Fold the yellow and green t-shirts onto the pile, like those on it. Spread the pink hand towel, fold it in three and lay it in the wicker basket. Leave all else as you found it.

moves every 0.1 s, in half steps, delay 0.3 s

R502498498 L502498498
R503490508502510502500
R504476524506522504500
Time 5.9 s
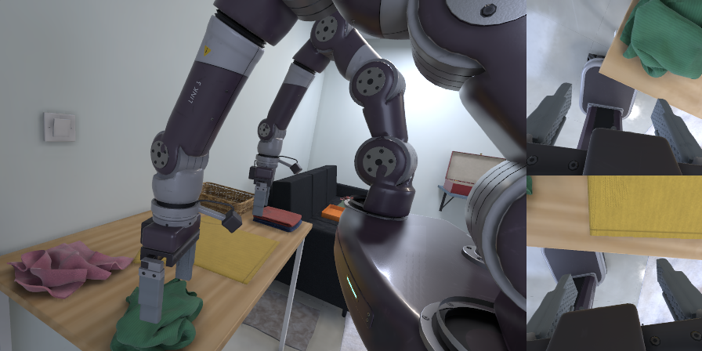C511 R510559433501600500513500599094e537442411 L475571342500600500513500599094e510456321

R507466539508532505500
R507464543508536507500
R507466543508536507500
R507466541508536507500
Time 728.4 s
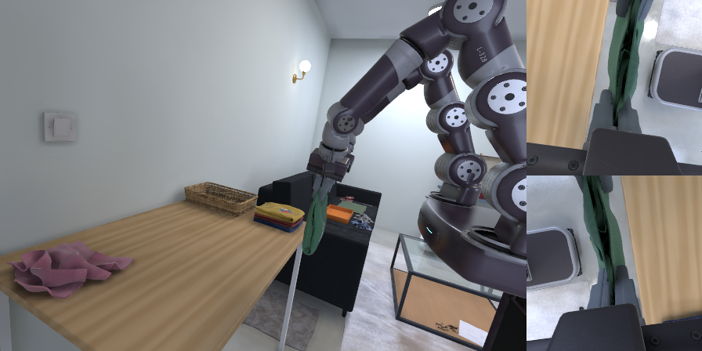C511 R559542449474593474409485539008e620437453 L548542424500593537591515461009e589437378

hold
hold
R502498498
hold
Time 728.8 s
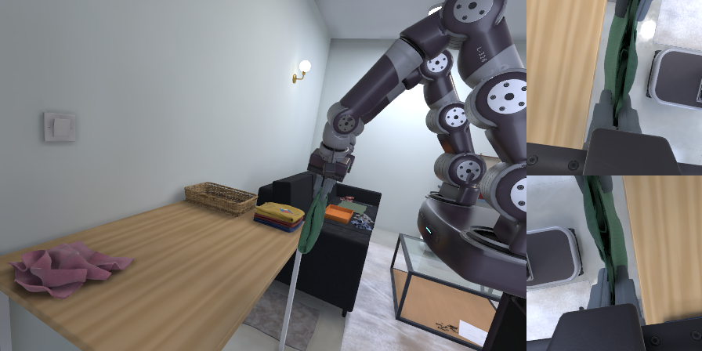C511 R559542449474593474409486539008e620437453 L548542424501593537591514461009e589437378

hold
hold
hold
hold
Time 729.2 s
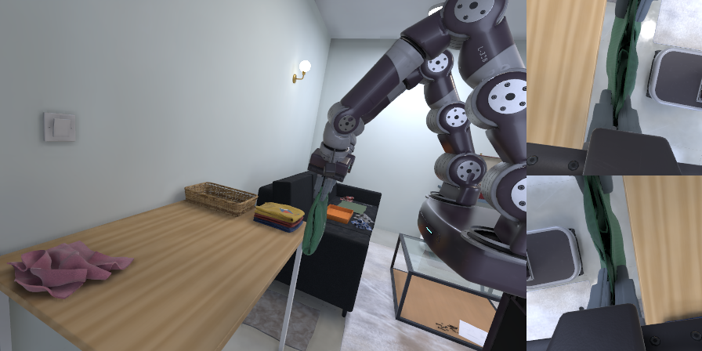C511 R559542449474593474409486539008e620437453 L548542424501593537591514461009e589437378

hold
hold
hold
hold
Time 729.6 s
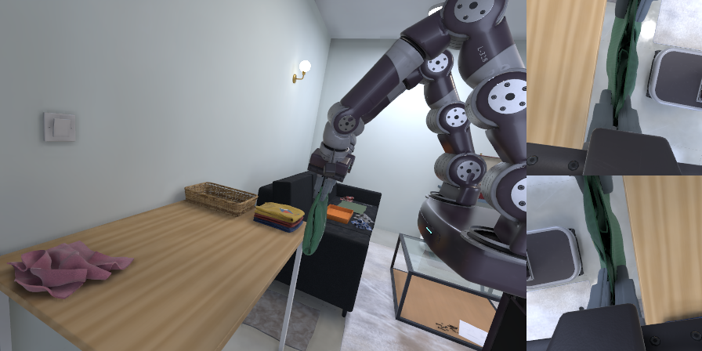C511 R559542449474593474409486539008e620437453 L549542424501593537591514461009e589437378

hold
hold
hold
hold
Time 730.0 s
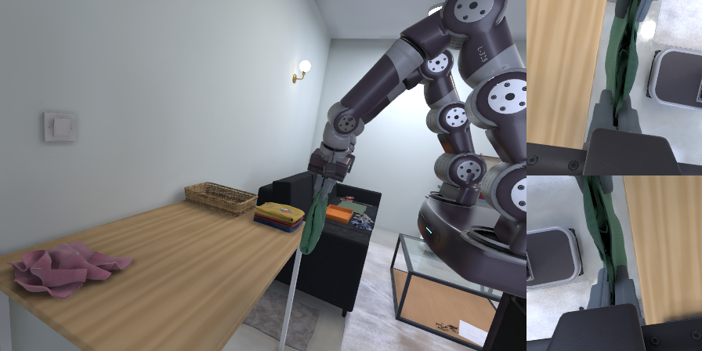C511 R559542449474593474409486539008e620437453 L548542424501593537591514461009e589437378

hold
hold
B500499500
B503495500
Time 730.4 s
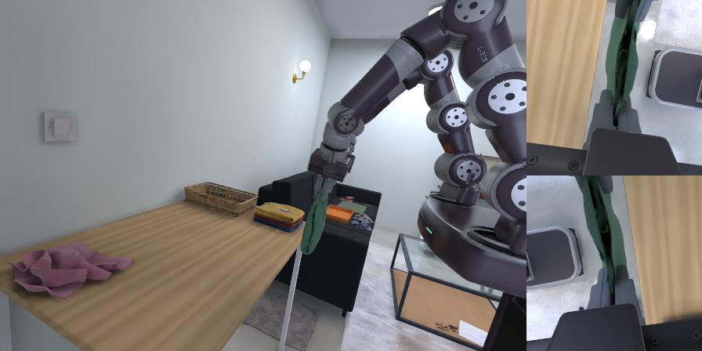C511 R559542449474593474409486539008e620437453 L549542424501593537591514461009e589437378

B507487500
R502500504498500500500 B512478500
R501500508 B516470500
B520463500
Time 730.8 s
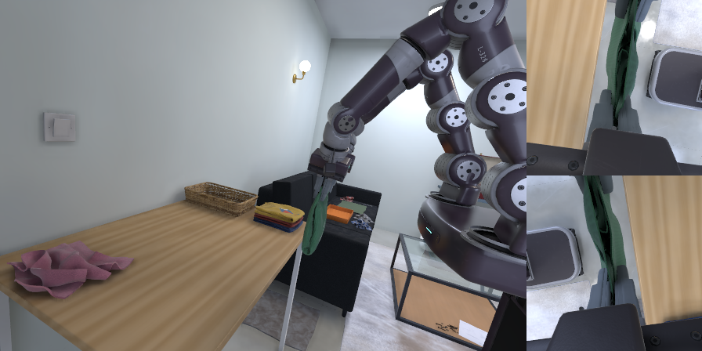C511 R559541449474593474409486539008e620437456 L548542425501593537591515461009e588437381

B523456500
B526450500
B529445500
B531436500
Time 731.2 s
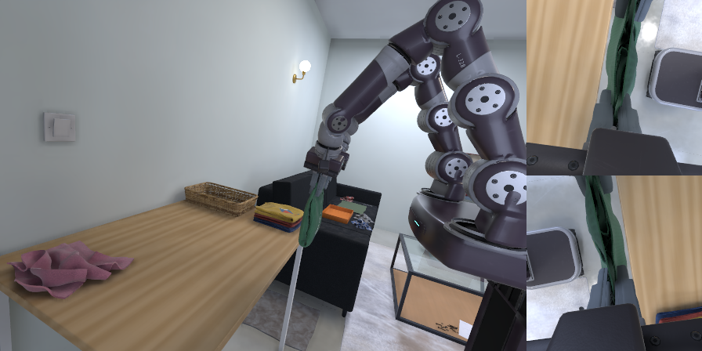C511 R558542465474593473409486539008e618437473 L547542440501593537591515461009e587437397

B532435500
L524498556492500501500 B533434499
B534435499
R499506488 B534437499
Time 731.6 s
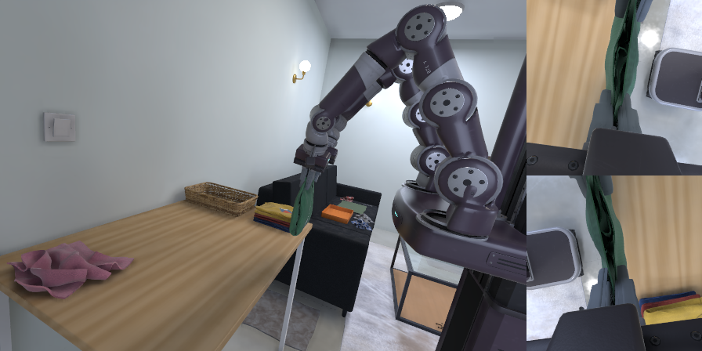C511 R553540485475593475409486539008e618437503 L543542461501592539591515462009e586437428

R503496464504498498500 B534441500
B532444500
B529447500
B526450500
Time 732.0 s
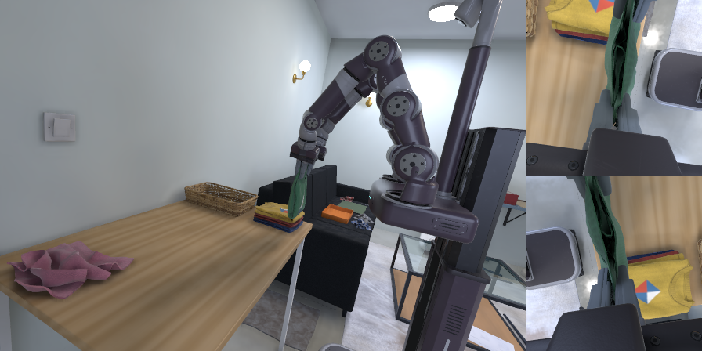C511 R551543527475593472409487540008e618436531 L541543502502594535591513461009e586435455

R505504514 B522455500
L496506522 B520461500
B517468500
B513477499
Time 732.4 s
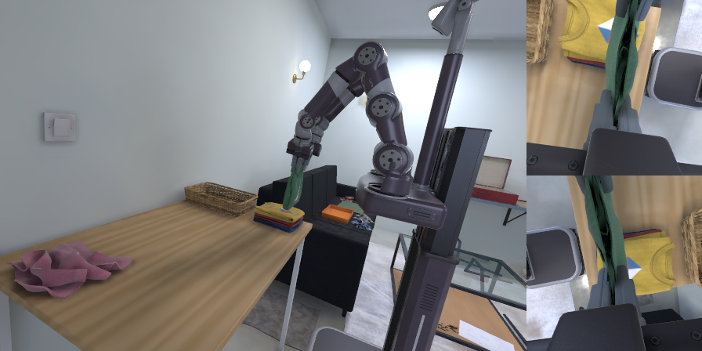C511 R552540544474593474409486539008e616435554 L541541520501593537591515461009e584435478

B507486499
R511498489
hold
hold
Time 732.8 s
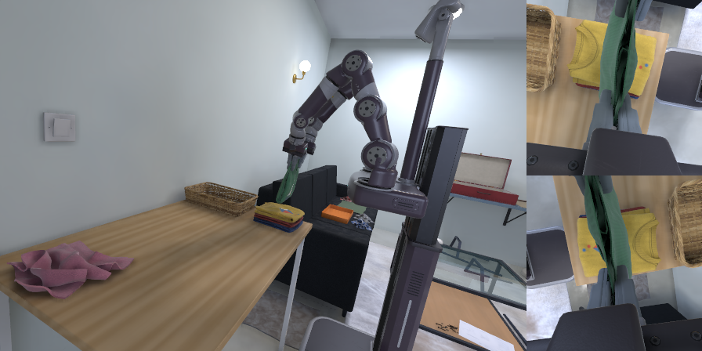C511 R549542561475593473409487539008e615435565 L539542536502593536591513461009e583435488

hold
hold
hold
hold
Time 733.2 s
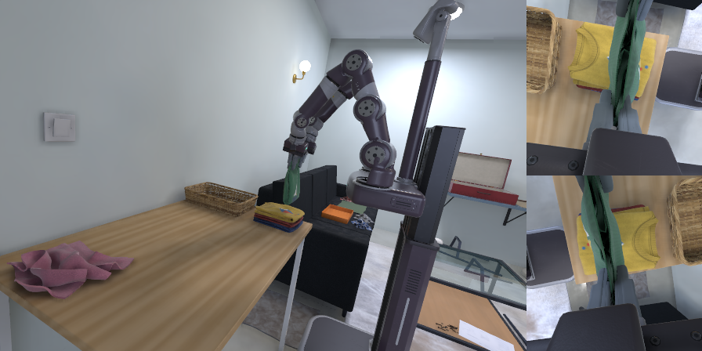C511 R550541560475593474409486539008e616435565 L539541535501593537591514461009e584435489

hold
hold
hold
hold
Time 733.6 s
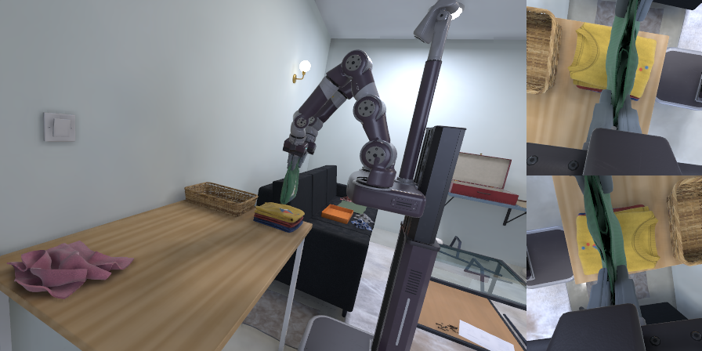C511 R550541561475593473409487539008e616435565 L539542537501593536591514461009e584435489

R506504500 L504502498
hold
hold
hold
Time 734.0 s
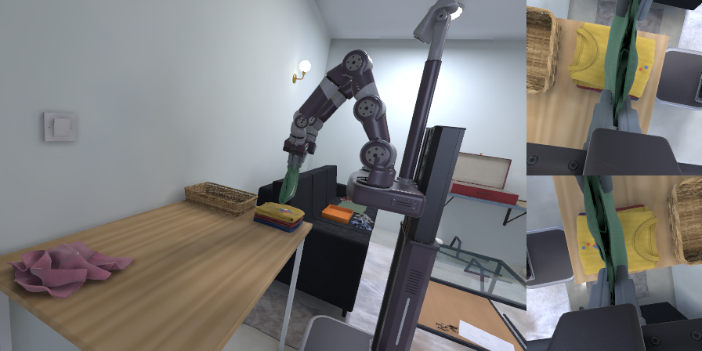C511 R550541561475593474409486539008e616435565 L539541536501593536591514461009e584435489

hold
hold
L506500502
hold
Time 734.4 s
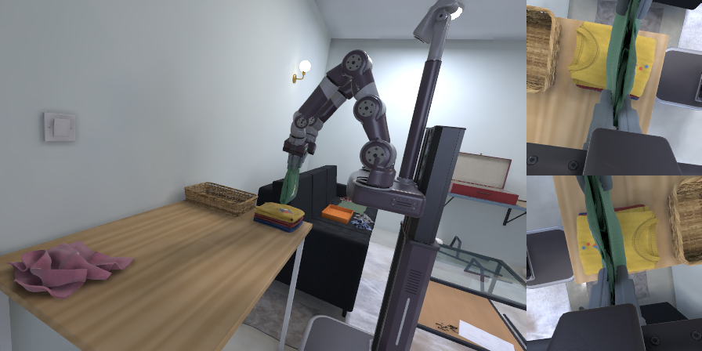C511 R550542561475593474409486539008e616435565 L539542536501593536591514461009e584435489

hold
hold
hold
hold
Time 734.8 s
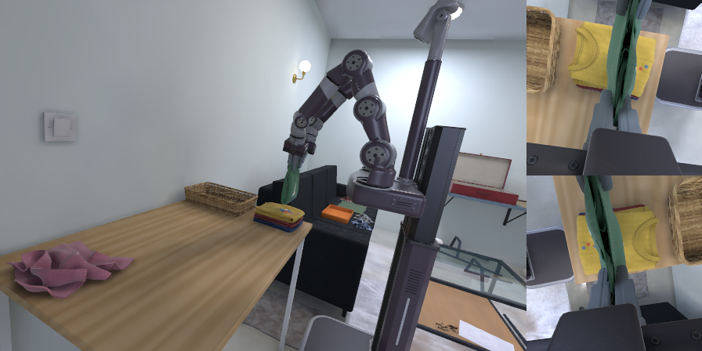C511 R550542561475593474409486539008e616435565 L539542536501593536591514461009e584435489

hold
hold
hold
hold
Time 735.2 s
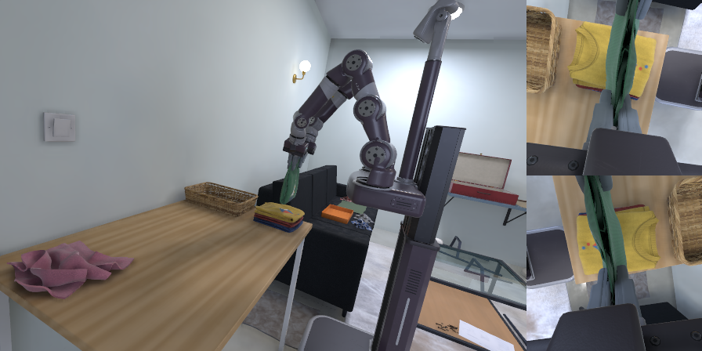C511 R550542561475593474409486539008e616435565 L539542536501593536591514461009e584435489

hold
hold
hold
hold
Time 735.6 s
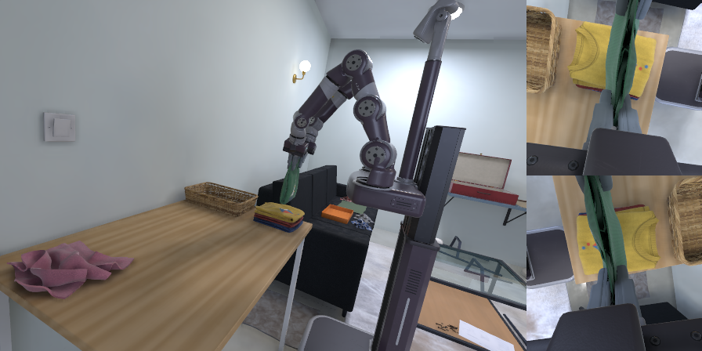C511 R550542561475593474409486539008e616435565 L539542536501593536591514461009e584435489

hold
R516506497 L516506499
R527512492498502498500 L526510496500502498500
R535516488 L533512492498504496500
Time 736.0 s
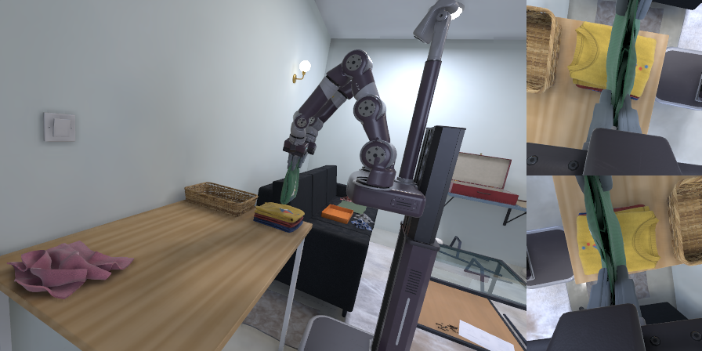C511 R550542561475593474409486539008e616435565 L539542536501593536591514461009e584435489

R535516488498502498500 L531514492498504496500
R533516490498502496500 L531514492498502496500
R533516490498504496500 L529514492498502496500
R531524490496504496500 L527520494498504496500
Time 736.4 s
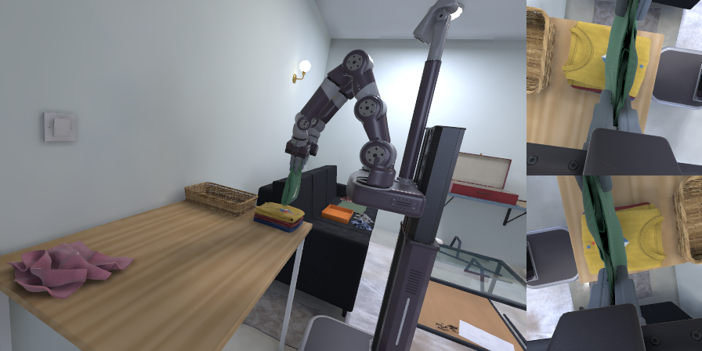C511 R554544559475593474409487541008e617434565 L543543534503593536591512459009e585435489

R529530490496504494500 L525528494496504494500
R529534492497502492500 L523532494496504494500
R527534492496502494500 L521530493496504494500
R521536493496502496500 L518532495496502494500
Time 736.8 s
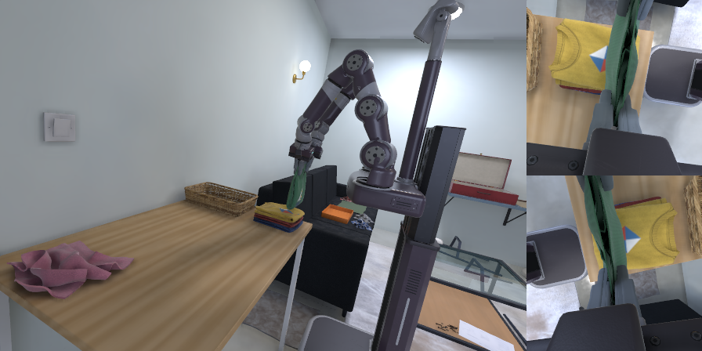C511 R560547557478594473410491543008e616435564 L548547532507594535590509457009e583435490

R514536497496502496500 L514532499498500494500
R508534501496500494500 L506530502498500494500
R500532502495500492500 L500528506497500492500
R489526507493500489500 L489524511495500490500
